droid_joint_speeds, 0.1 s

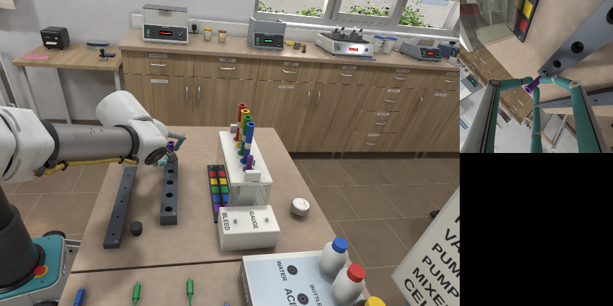R joints 53 60 -87 97 -85 21 23, 539 -118 79, 40 59 -70, -91 20 -36, 17, tips 0 -15 200, 12 7 199, -13 8 199. Torso joints 471. Base. Camera 409 -776 526, 37 75 -55, 92 -38 10

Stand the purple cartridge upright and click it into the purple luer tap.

[-0.06, -0.05, 0.01, -0.07, 0.03, -0.04, -0.08, 0.92, 0.000, 0.000, 0.000, 0.000, 0.000, 0.000, 0.000, 0.000, 0.000, 0.000, 0.000, 0.000, 0.00]
